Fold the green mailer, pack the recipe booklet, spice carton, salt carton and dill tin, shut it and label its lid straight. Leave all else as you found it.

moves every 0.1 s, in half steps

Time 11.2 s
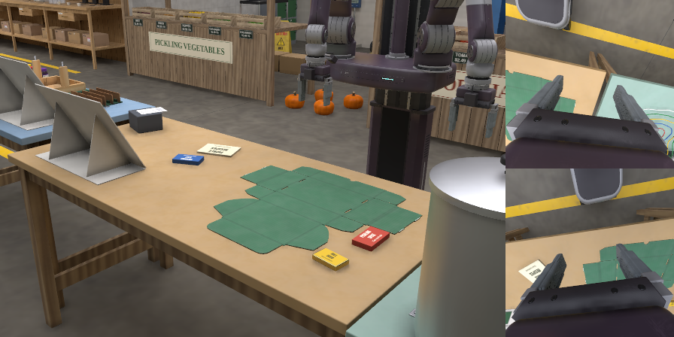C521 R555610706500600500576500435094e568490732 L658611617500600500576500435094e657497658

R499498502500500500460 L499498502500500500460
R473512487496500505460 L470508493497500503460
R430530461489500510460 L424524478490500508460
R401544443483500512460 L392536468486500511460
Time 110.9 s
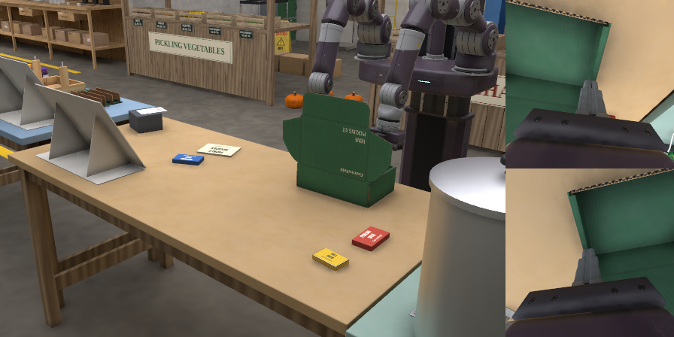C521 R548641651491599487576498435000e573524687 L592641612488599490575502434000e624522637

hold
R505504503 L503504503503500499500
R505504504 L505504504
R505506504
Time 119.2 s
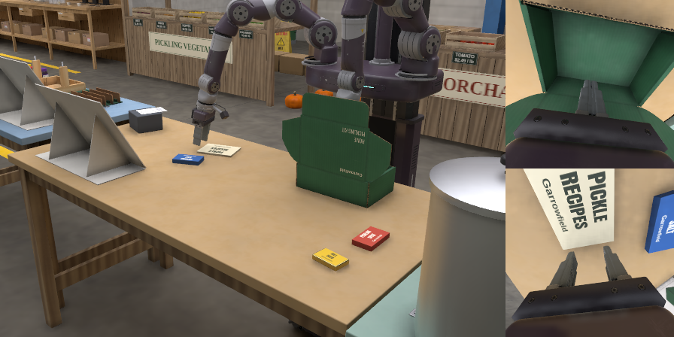C521 R450656734481598507463500407050e490536732 L565634633487599489574503432000e580509643

R480530510
R497520503
R501508498
R503502499
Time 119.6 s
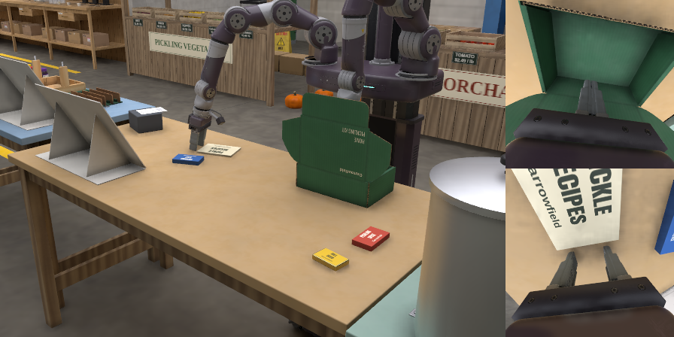C521 R447661735481598507463500407051e489542733 L565634633487599490574503432000e580509643

hold
hold
R515502496
R529500489
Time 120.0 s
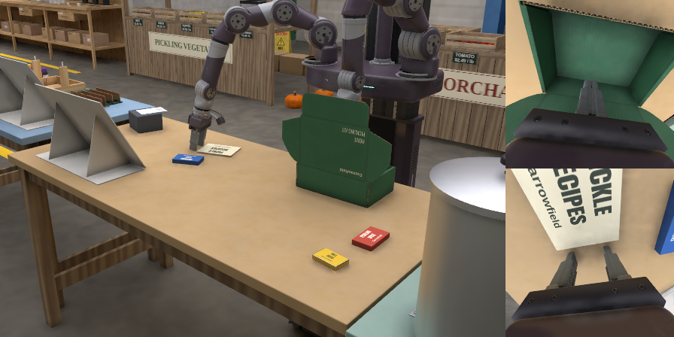C521 R448661735480598508463500407050e489542733 L565634633487599490574503432000e580509643

R546502482501512498500
R558502474501524498500
R568502463498524499500
R575502451497518497500
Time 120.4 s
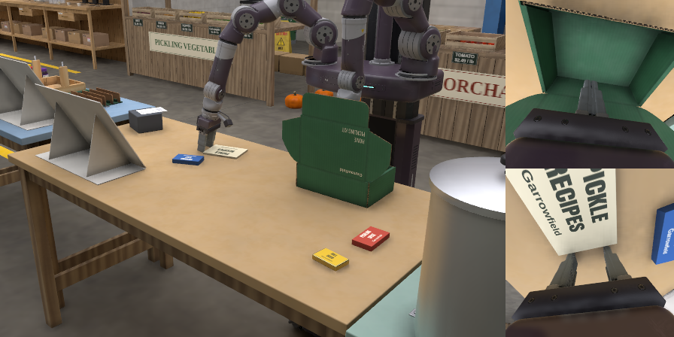C521 R458661730481598510452500412050e497541728 L565634633487599490574503432000e580509643

R576502445497512497500
R574502439
R571502438
R571502438
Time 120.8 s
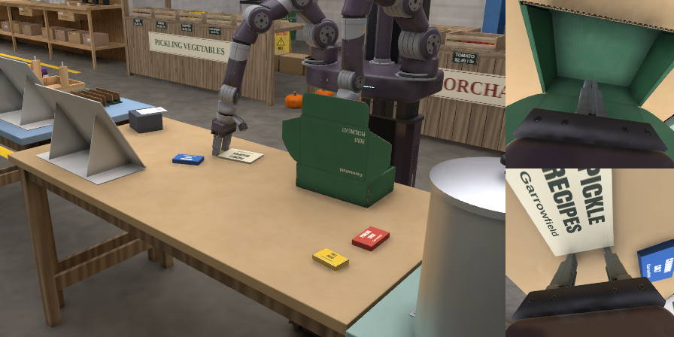C521 R472661717483598511447500415050e508540719 L565634633487599489574503432000e580509643

R571502436499500497500
R570502435497500497500
R571502436
R501498498500500500500
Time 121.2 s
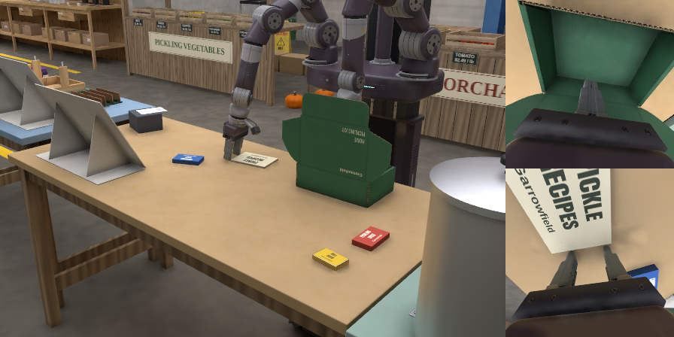C521 R482661708483598511447500415050e515540714 L565634633487599490574503432000e580509643

hold
hold
hold
hold
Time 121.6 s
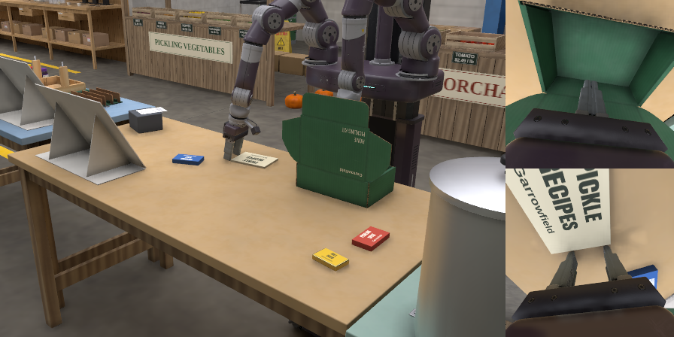C521 R482661708483598511447501415050e515540713 L565634633487599490574503432000e580509643

R512498508
R524498511497502501500
R534496498497510501500
R541496482498516499500
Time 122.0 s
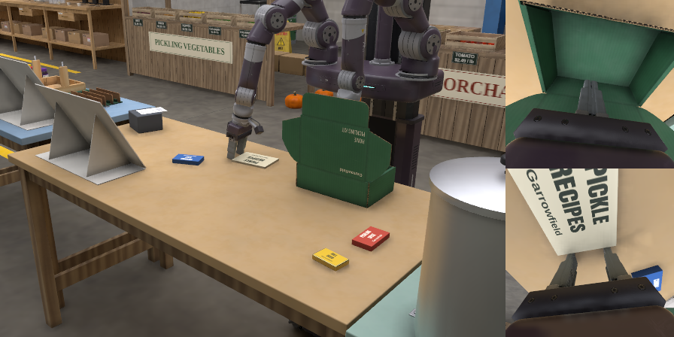C521 R486661709483598511445499417050e518539714 L565634633487599489574503432000e580509643

R542498471499514497500
R538500465499508497500
R537500462
R535498461
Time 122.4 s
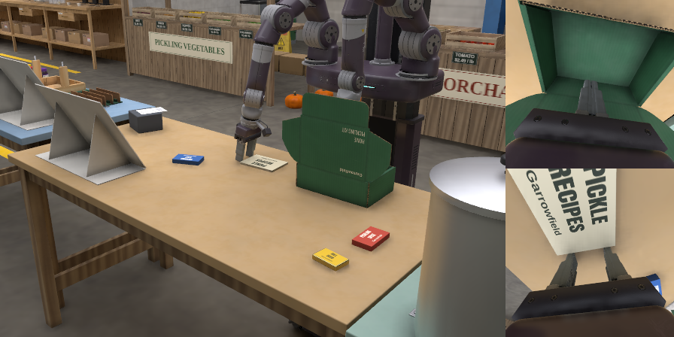C521 R494661702485598512439500421050e523539709 L565634633487599490574503432000e580509643

R535498461498500499500
R535498461496500498500
R535498461497500497500
R533498462
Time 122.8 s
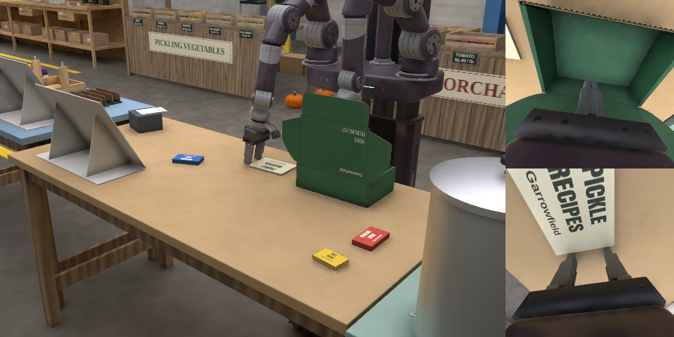C521 R501661693486598511439500421050e528539704 L565634633487599489574503432000e580509643

R522500477
hold
hold
hold
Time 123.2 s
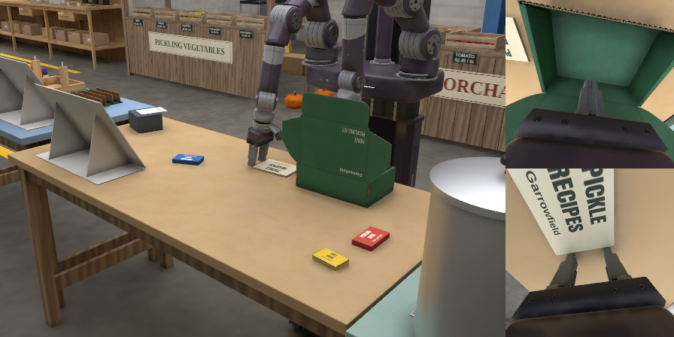C521 R504661690486598511439500421050e529539702 L565634633487599490574503432000e580509643

hold
R495476506501492498460 L470502537505498498500
R491458509501484498460 L441506572511496496500
R490468507499480497470 L446502570511496496500
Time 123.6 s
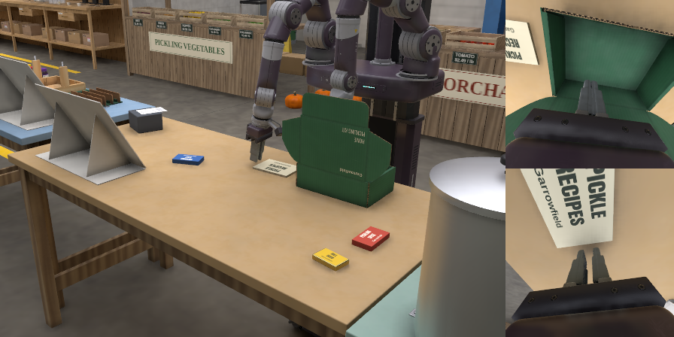C521 R503656691486599510444501417010e528535703 L559635640488599493575504434000e576510649

R496488505500480496500 L462498549506498496500
R500494500502480496500 L468496536504498495500
R503496499502478496500 L469496534503498497500
R504496502502478496500 L470496537503498497500
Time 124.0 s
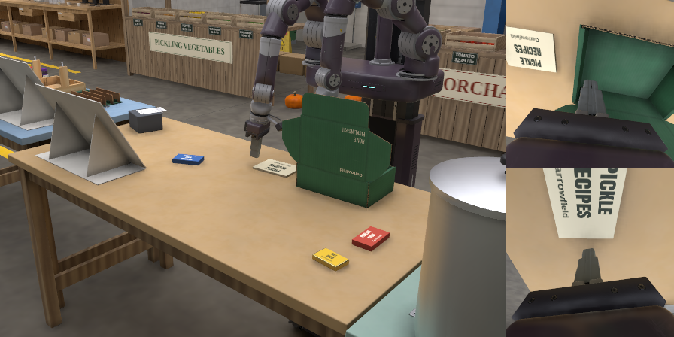C521 R502655691488599508457502410000e526532702 L552635649491600497576505435000e572510655

R503496503503472495500 L464506545503498495500
R502494501503464495500 L456520557502496492500
R504496502501458494500 L455538559500494491500
R502496501502450492500 L467570547502494492500
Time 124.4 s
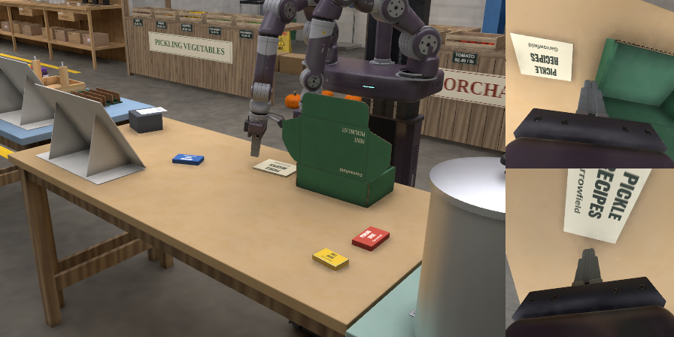C521 R503654692490599507482505402000e523530701 L543640660497600498578501437000e566516664

R503494503502444492500 L481588531505494494500
R504494502502444492500 L493560515
R504496502499444493500
R505496503495444491500
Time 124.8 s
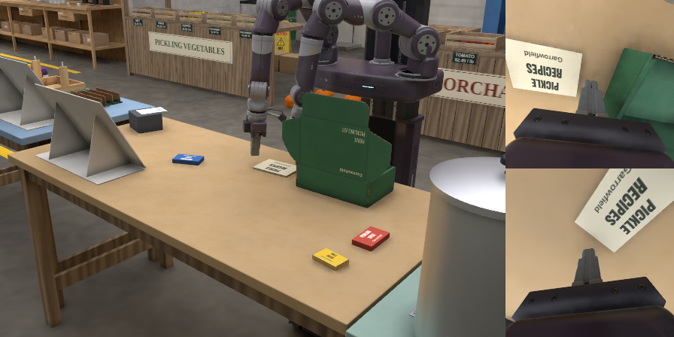C521 R503653692494600504524505403000e518528699 L540652664501600500579499439000e560528666

R505494504493444490500 L504498502
R503496503497442492500
R504496502498444495500
R504494500499444497500
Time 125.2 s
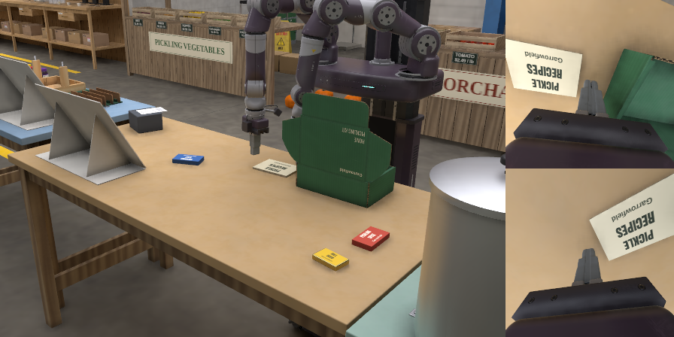C521 R503652692500600499563499422000e511526698 L540652664500600500579500439000e560528666

R505494503500448500500
R504496502502470501500
hold
R502500501500500500500
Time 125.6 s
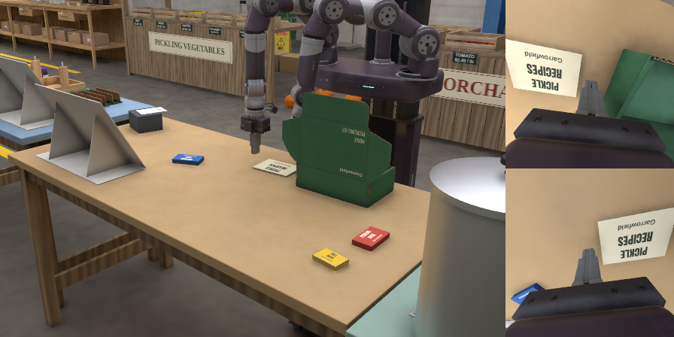C521 R503652693500600500580500439000e510525698 L540652664500600500580500439000e560528666

hold
R504498502
hold
hold
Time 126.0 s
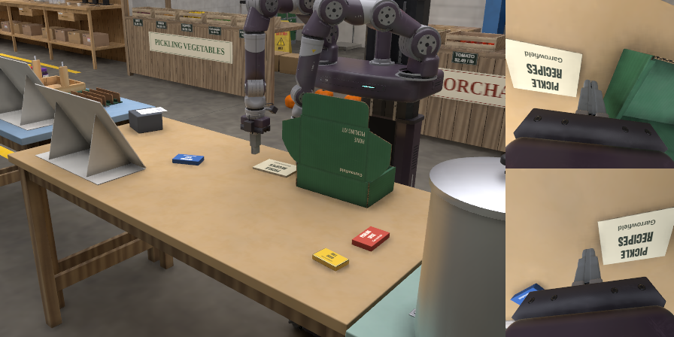C521 R503652693500600499579499439000e510525698 L540652664500600500580500439000e560528666

hold
hold
R503498499 L503498499
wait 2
R504502500 L503502499
R505524498 L498524499
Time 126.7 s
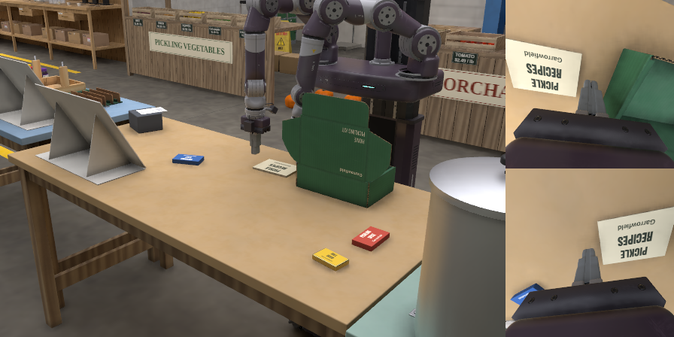C521 R504652692500600499579499439000e511526698 L540652664500600500579500439000e560528666

R507544494 L494544499
R508542493 L492542503
R513528491 L490530508
R517512488 L488514512
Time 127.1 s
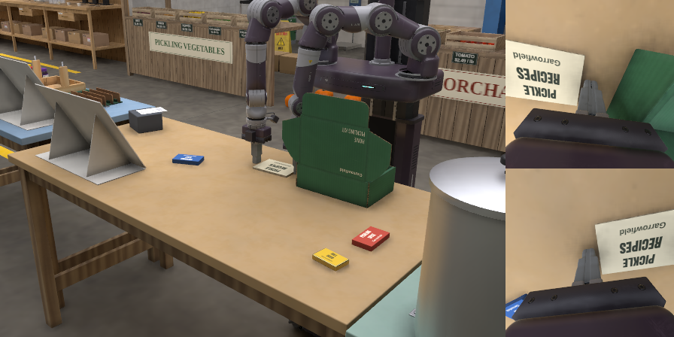C521 R505661691501600500579499439000e512534696 L538661664501600500580500439000e557537666

R518502489 L488502512
R512498492 L494498508
L493498506
hold
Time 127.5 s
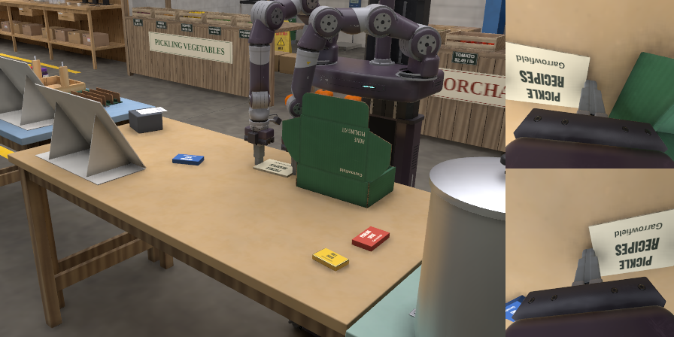C521 R506661690500600500579500439000e514535695 L537661666501600500580499439000e557538668

R508498497
R508496497 L492496503
R508484497498500499500 L492484503
R509468495500500500500 L492468503
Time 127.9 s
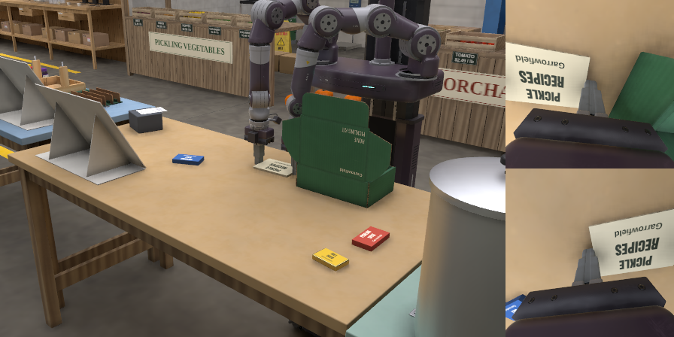C521 R506661690500600500579501439000e514534696 L537661666502600500580498439000e557537668

R512448492499500502500 L496446498501502503500
R518432489499500502500 L502428492
R529422480 L512418484
R540420470498502499500 L523416473503502503500
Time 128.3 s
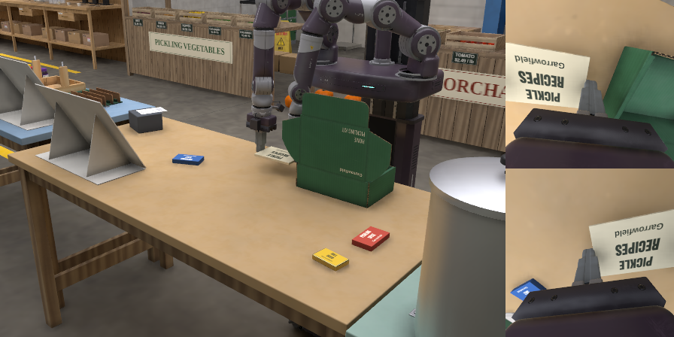C521 R508647688497600502579503439000e519521694 L539647663501600499579498439000e561524666

R554432459 L537426462503504503500
R569446450497502497500 L551440455
R580464446497502497500 L561458449502502501500
R584478442 L565472444
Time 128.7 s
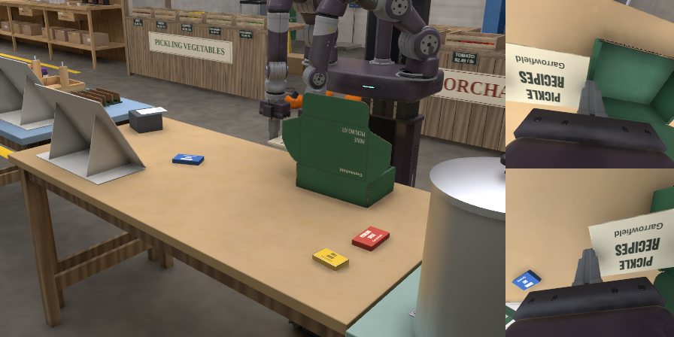C521 R520634678497600503578504437000e529508686 L551635653501600500578499437000e570511659

R585490440496502498500 L568484443502502501500
R584498437 L569494441
R583504435495502497500 L565500440499502502500
R581508434 L564502437499502502500
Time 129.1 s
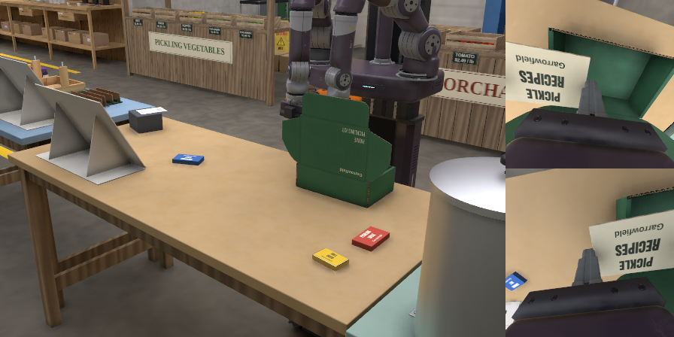C521 R534633667496600504577505436000e543508677 L564634642501600500577500437000e578508647

R578510430 L562504436500502500500
R577510428494500495500 L561508434500502500500
R575508424494502495500 L558508432
R567506425 L553506437502502501500
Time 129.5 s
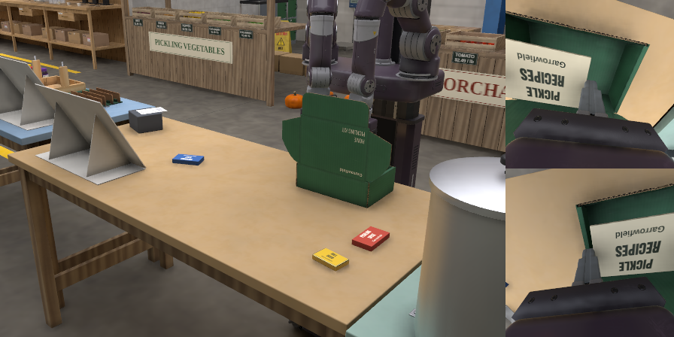C521 R551635652497600504576505435000e556512671 L580636624500600499576499435000e588509633

R543502449 L533504462
R520498476
hold
hold
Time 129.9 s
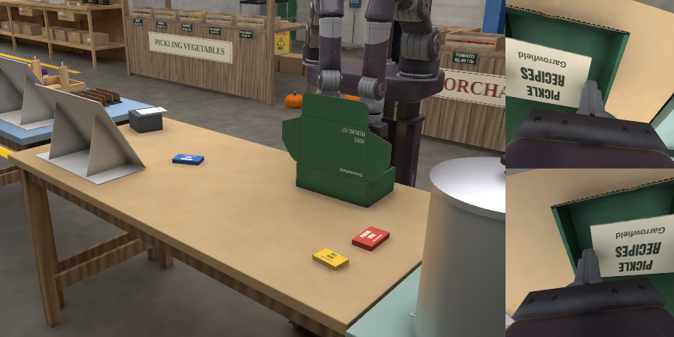C521 R556636646498600504576504435000e559514670 L584636618501600500575500434000e591510627

hold
hold
R507526490 L502532510
R507556490 L502562510
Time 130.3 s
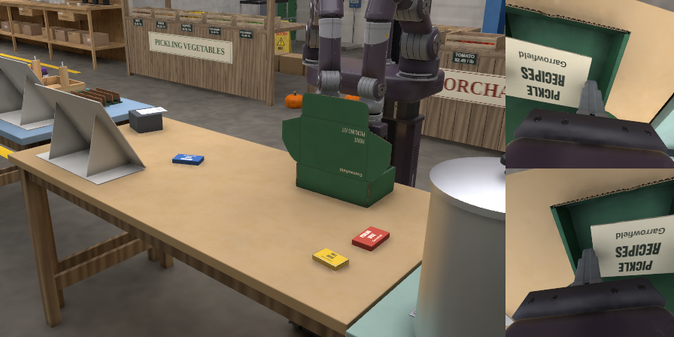C521 R556638646498600503576504435000e559516669 L584638618501600500575500434000e591512626

R507568490 L500574509
R507566490 L500572509
R506562492 L502566510
R506554492 L500558509
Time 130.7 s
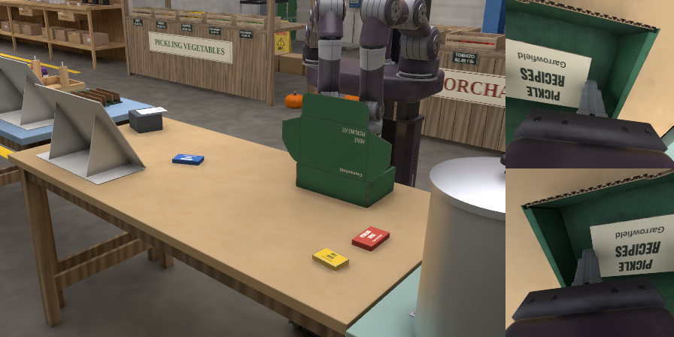C521 R556654646498600504576504435000e559529663 L585654618501600500576499435000e586527621

R506540492 L497542507
R506526492 L497526505
R506512492 L497512505
hold
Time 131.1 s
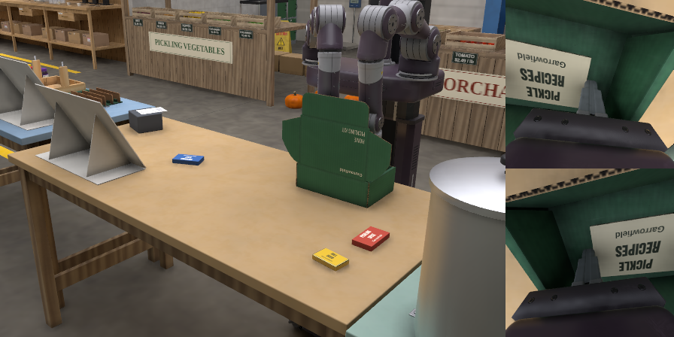C521 R556661646498600503576504435000e559536661 L585661618501600500576499435000e585534619

hold
R496492498 L505492498
R489480506 L512482492
R492452512 L512452497
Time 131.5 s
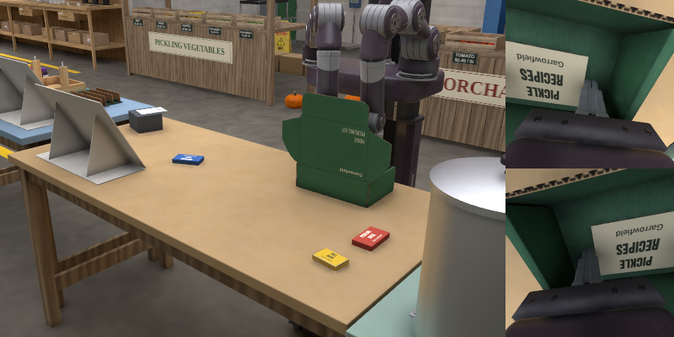C521 R555659646498600502576502435000e558534662 L586659617500600500576500434000e586532618

R499424511 L508422502
R506410511 L507408510
R508414512 L508414512
R505446509 L505448509
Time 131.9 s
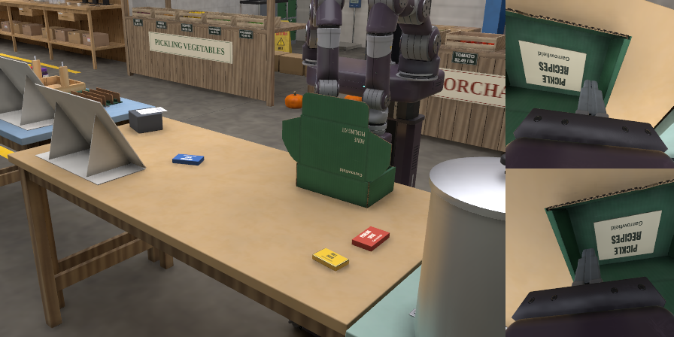C521 R556642648498600500576501435000e558518668 L588642618500600500576500435000e591515623

R500480504 L503482503
R499498502502500501500
L500498500500500500500
hold
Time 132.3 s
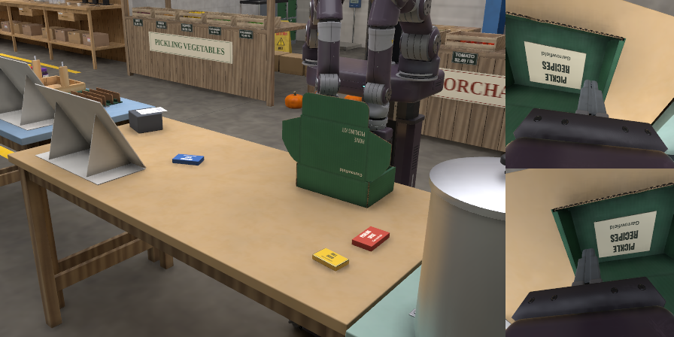C521 R556640648498600501576502435000e559516669 L588640618500600500576500435000e592513624

R494494508 L507494499500500500540
R464478525493502501500 L536484475497500501540
R435466545487502505500 L565476449497500503540
R431472550489502506500e469472523 L571480442497500501540e569484461
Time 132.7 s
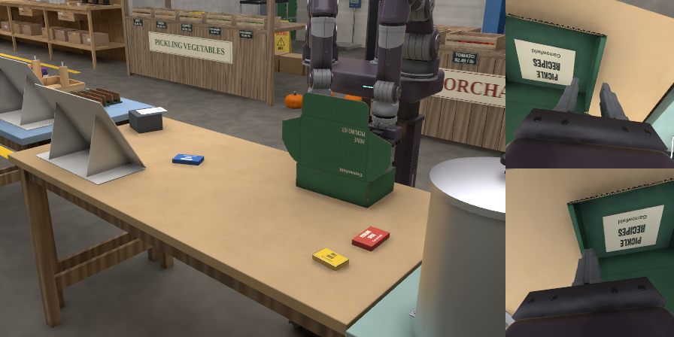C521 R548636653497600496575500434000e553511673 L595637613499600499576500435041e600510620

R441486546491502505500e473488516 L558486445497500501540e555490466
R443494542492502507500 L547490445496500500513
R431496550490502508500 L548496430496502500500
R417494565488502508500 L550504411496500500500
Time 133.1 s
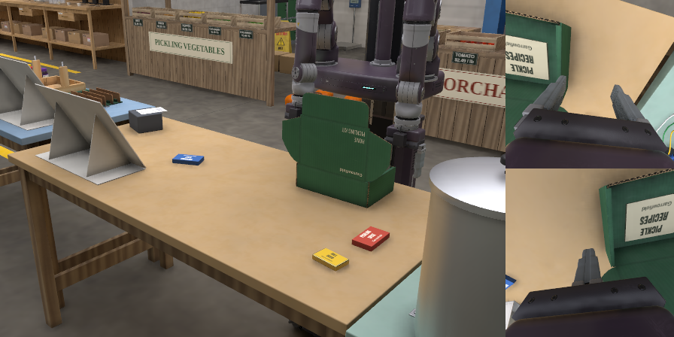C521 R535634662493599490575498433000e545510685 L607636600499600496575499434084e612510613

R438494553491502505500 L537514396495500502500
R472496522 L515524386495500506500
L488534389495500506500
R501500498501500503500 L459538397495502506500
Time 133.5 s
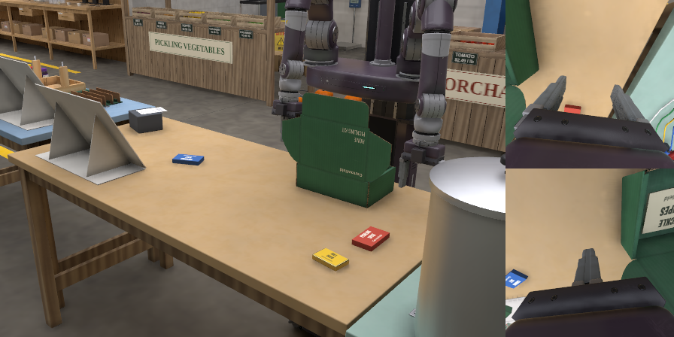C521 R527633668492599486574497433000e541510694 L611641577496600494575500434084e619519605

L433532412493502506500
L416526424493500506500
R499498506 L405520434494500504500
L397518442
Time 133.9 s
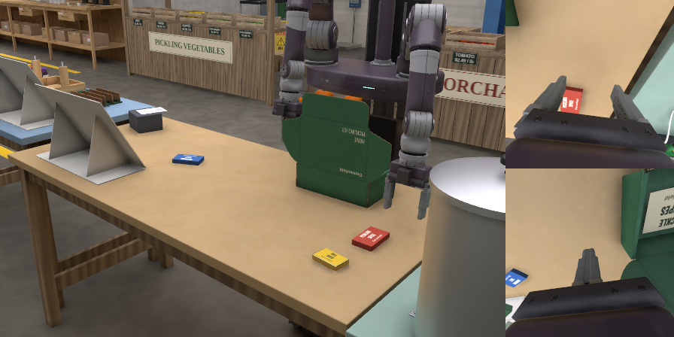C521 R527633668491599486574497433000e542511695 L595648560493599492575500434084e610533601

L392514448494500504500
L391512454
L420506472
L463500490
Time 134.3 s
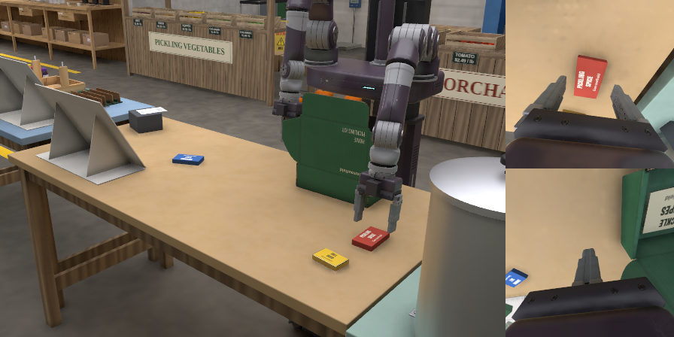C521 R527634668491599486574498433000e542511695 L574651550492599490575500434084e600546602

hold
hold
hold
hold
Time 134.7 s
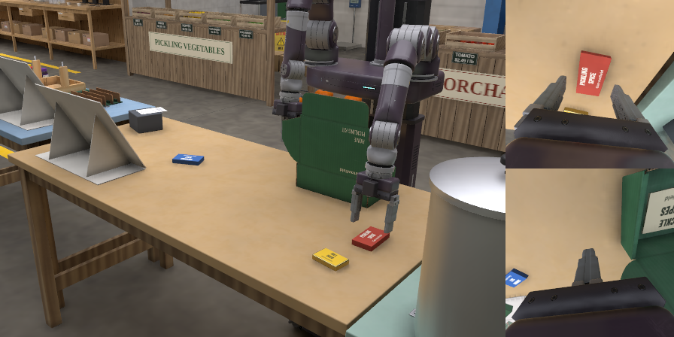C521 R527633668491599486574498433000e542511695 L573651550491599489575500434084e600547602

L498498504
R497500503 L498498504
L498498504
R498498504
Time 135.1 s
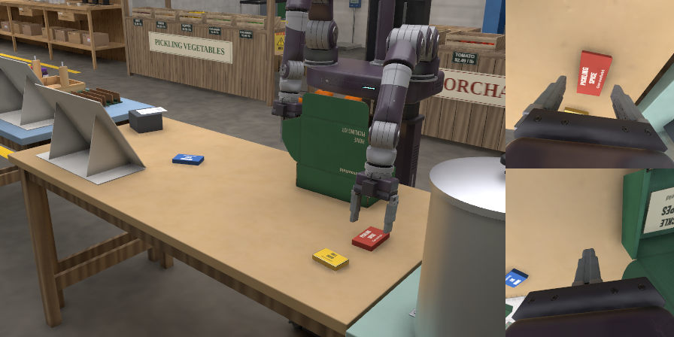C521 R527634668491599486574498433000e542511695 L573651550491599489575500434084e600547602

hold
hold
L502518501
L504536500
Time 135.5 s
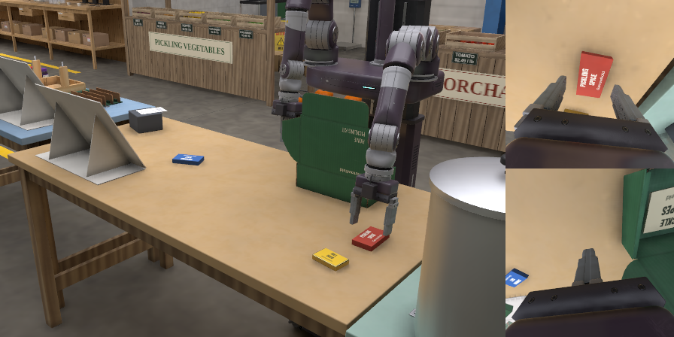C521 R527633668491599486574498433000e542511695 L573654550491599489575500434084e600548602

L504542500
L502536501
L501520503
hold
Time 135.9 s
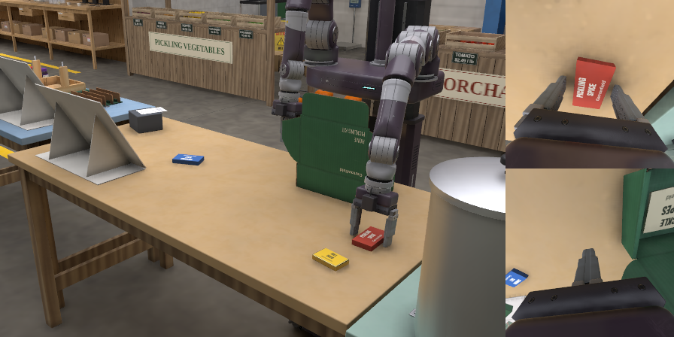C521 R527634668491599486574498433000e542511695 L573660549491599489575500434084e600556602

hold
L499498502
hold
L501498503500500500460
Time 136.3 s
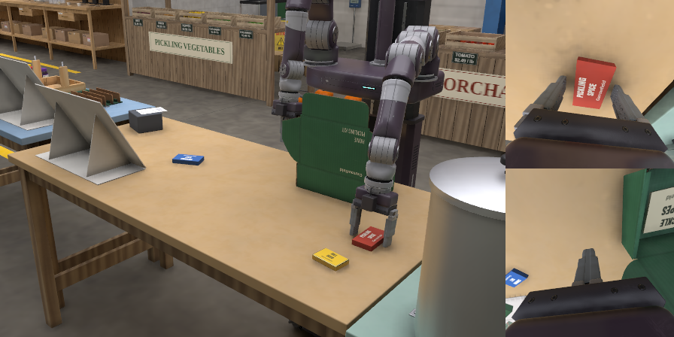C521 R527634668491599486574498433000e542511695 L573660549491599489575500434084e600556602

L501496503500500500460
L501496503500500500460
L499498502500500500490
L510480507500500500490
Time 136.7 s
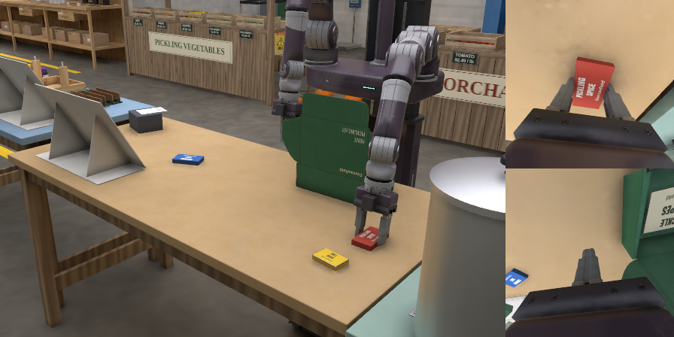C521 R527634668491599486574498433000e542511695 L574660549491599490575500434054e600556602

L528450515499500502490
L556434526
L586440542
L602448556
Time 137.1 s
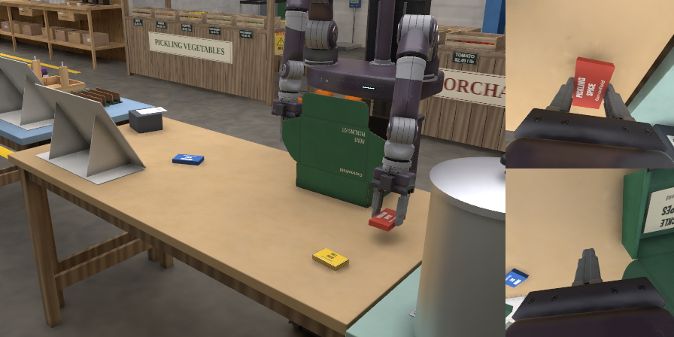C521 R527634668491599486574498433000e542511695 L587648556490599488575500434054e606538602

L604450566
L597448576
L588448587
L574450598
